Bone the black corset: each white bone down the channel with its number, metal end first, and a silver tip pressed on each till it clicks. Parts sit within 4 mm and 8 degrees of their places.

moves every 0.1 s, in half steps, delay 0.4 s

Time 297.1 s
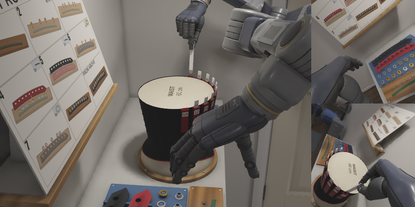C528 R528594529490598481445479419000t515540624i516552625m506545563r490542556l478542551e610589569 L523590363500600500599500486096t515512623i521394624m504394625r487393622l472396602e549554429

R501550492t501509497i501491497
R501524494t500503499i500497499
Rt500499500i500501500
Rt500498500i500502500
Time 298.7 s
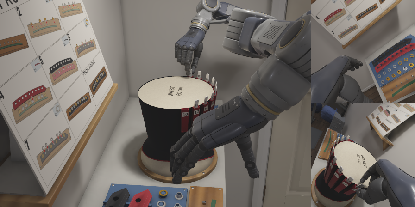C528 R526614526490598481444479420006t515532624i515562626m507543569r490542563l478540556e613601565 L523590363500600500599500486096t515512623i521394624m504394625r487393622l472396602e549554429

R504476502m500500502
R506460508502506499500r500499501l500499501
R506460529503526497500
R505472556503546497500e540482517
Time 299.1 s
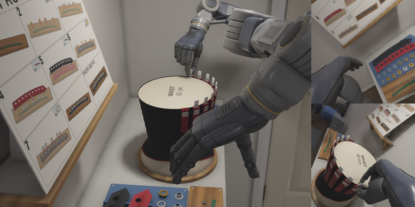C528 R526614526490598481444479420006t515532624i515562626m507543572r490541565l478540559e613601565 L523590363500600500599500486096t515512623i521394624m504394625r487393622l472396602e549554429

R502504578503556497500e551496512
R501538590505556496500e552514501
R500560591503554495500e546526493
R498568592503554495500e538528489
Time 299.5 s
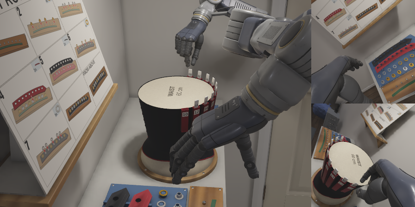C528 R527607531489598484434481427006t515532624i515562626m507543574r490540566l478539560e614598567 L523590363500600500599500486096t515512623i521394624m504394625r487393622l472396602e549554429

R497572591503552495500e531528487
R497572588503550497500e524526485
R497574588503550497500e517524486
R499576587502550496500
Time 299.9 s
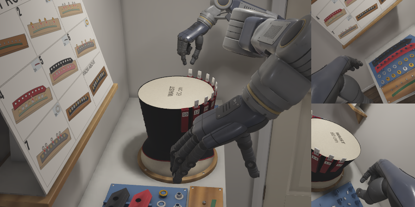C528 R527616551487599491409485460006t515532624i515562626m507543574r490540566l478539560e625599568 L523590363500600500599500486096t515512623i521394624m504394625r487393622l472396602e549554429

R497576585501550494500
R495574576502546496500
R494562546502532496500
R496546514502518499500
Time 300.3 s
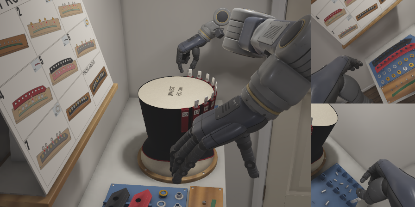C528 R526633571488599497401488497006t515532624i515562626m507543574r490540566l478539560e631605565 L523590363500600500599500486096t515512623i521394624m504394625r487393622l472396602e549554429

R497522497
hold
hold
R502498499
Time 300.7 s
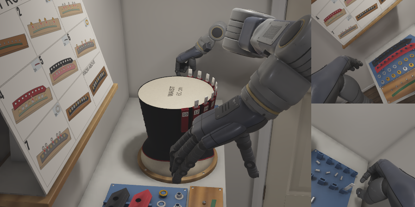C528 R525648585491600500404492526006t515532624i515562626m507543574r490540566l478539560e630610562 L523590363500600500599500486096t515512623i521394624m504394625r487393622l472396602e549554429

R500500497
R495512494
R490524490502500499500e489500499
R491528489
R494526492t500504500i500495500
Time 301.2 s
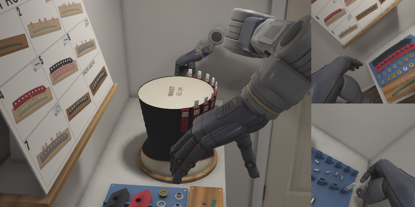C528 R524650585491600501404491527006t515532624i515562626m507543574r490540566l478539560e630612561 L523590363500600500599500486096t515512623i521394624m504394625r487393622l472396602e549554429

R498516494t500505500i500494500
Ri501494500
R503498497t500504500i501493500
Rt500504500i501494499
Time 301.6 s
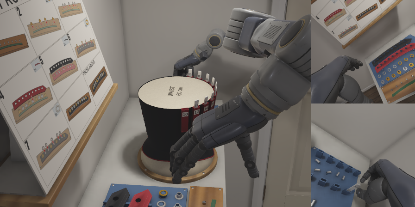C528 R522654584492600502404492527006t515532624i515562626m507543574r490540566l478539560e628612560 L523590363500600500599500486096t515512623i521394624m504394625r487393622l472396602e549554429

R502498499t500504500
R502494499t500501499
R502476499t501505498i501494498r500500499l501500499
R502452499t501509496i502489496m500500497r500500497l501500497
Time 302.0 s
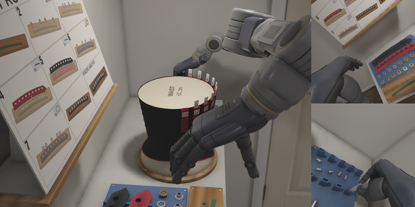C528 R522657583492600502404492527000t515537624i516555626m507543574r490540566l478539560e628613559 L523590363500600500599500486096t515512623i521394624m504394625r487393622l472396602e549554429

R500420500500494500500t501511496i502488496
R500396497499486498500m500500497r500500497l501500497e490448535
R500380490500476497500m500500497r500500497l501500498e483436540
R498376481500466497500m500500497l500500498e477432535
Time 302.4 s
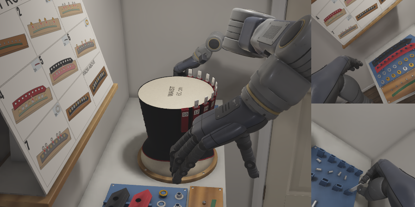C528 R522655583492600502404492527000t515538624i517553626m507543574r490540566l479539559e628613560 L523590363500600500599500486096t515512623i521394624m504394625r487393622l472396602e549554429

R497378468500460497500m500500497r500500497l500500498e472434529
R497384456499456496500e467436522
R499392439499454496500m500500497r500501497l500501498e461440516
R499400426500452497500e459444510
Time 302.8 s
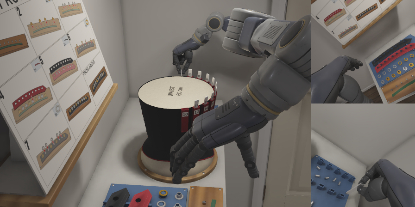C528 R522634583493600501402492517000t515539624i517551626m507543570r490540562l479539556e626603566 L523590363500600500599500486096t515512623i521394624m504394625r487393622l472396602e549554429

R497414412500452497500e457454504
R497428402500452497500m500501498r499501499l500501498e450460499
R498440393500452497500e448466494
R500450386502454496500e447470489
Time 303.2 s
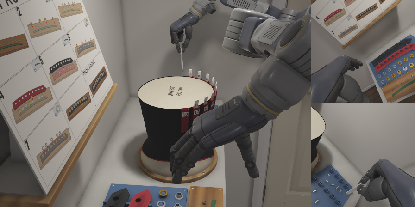C528 R521609574495600499401495485000t515539624i517551626m507543567r491540559l479540554e620589571 L523590363500600500599500486096t515512623i521394624m504394625r487393622l472396602e549554429

R499462382503456497500t502511497m500501499r500501499l500501499e443476485
R499472379502456499500e438484478
R499480376500458497500e437486474
R499486373500460497500e436486470
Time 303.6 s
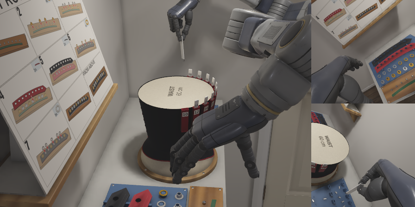C528 R520593553498600498413497451000t515539624i517551626m507544564r490541557l478541551e610580572 L523590363500600500599500486096t515512623i521394624m504394625r487393622l472396602e549554429

R499490373502460499500e434488464
R499492373502460499500e430488456
R499494373503460500500e430486449
R499492373503458500500e428482440
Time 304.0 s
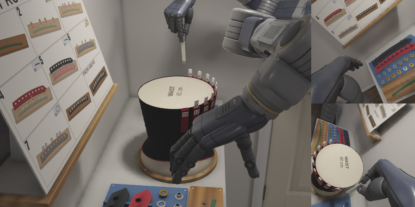C528 R520587527500600500434500425000t515539624i517551626m507545563r490542556l478542551e597575567 L523590363500600500599500486096t515512623i521394624m504394625r487393622l472396602e549554429

R499494373503458500500e428482432
R501500375502458499500e432488424
R500506378503458500500e437490417
R501516391503460500500e447494420
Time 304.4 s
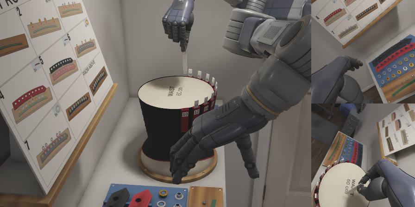C528 R519585500501600502460502408000t515539624i517551626m507545563r490542556l478542551e583572558 L523590363500600500599500486096t515512623i521394624m504394625r487393622l472396602e549554429

R501530435501474502500
R502536480498488501500
R504526505
hold
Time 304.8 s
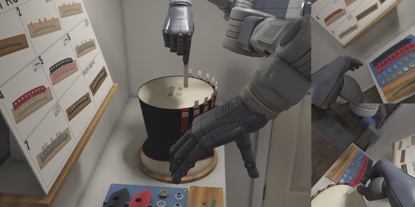C528 R519585473500600504491504400000t515539624i517551626m507545563r490542556l478542551e568568542 L523590363500600500599500486096t515512623i521394624m504394625r487393622l472396602e549554429

hold
hold
R498508501499502498500
R498518504496502498500
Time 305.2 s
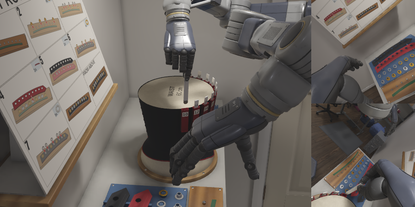C528 R518592464499600505504505400000t515539624i517551626m507545563r490542556l478542551e564571536 L523590363500600500599500486096t515512623i521394624m504394625r487393622l472396602e549554429

R498530507
R501542507
R502566509e512534511
R502582512
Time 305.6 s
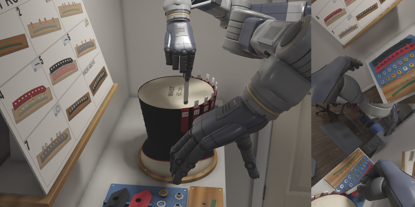C528 R518592464500600504504504400000t515539624i517551626m507545563r490542556l478542551e564572536 L523590363500600500599500486096t515512623i521394624m504394625r487393622l472396602e549554429

R502572512
R501550507t502508497i501492497r500501500
R501524504t500503499i500497499
R503506500t500499500i500501500r500499500
